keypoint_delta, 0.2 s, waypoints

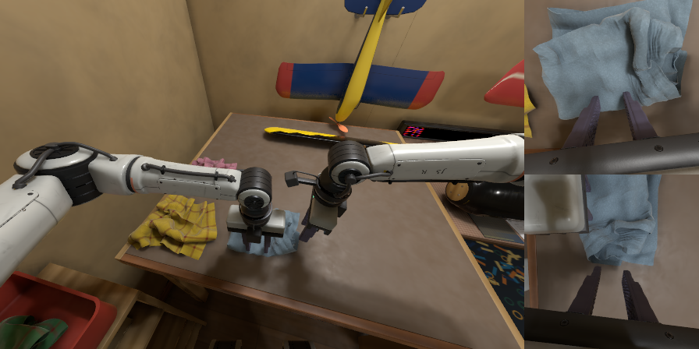R 121 457 236, -10 99 4, 31 0 95, 37. L -14 504 210, 0 100 0, 99 0 -12, 40. Base. Head 0 45. Camera 1301, 0 71 71, 100 0 0

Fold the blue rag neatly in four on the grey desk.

R489494519507501492506501502 L500501500 B500500500 E501500
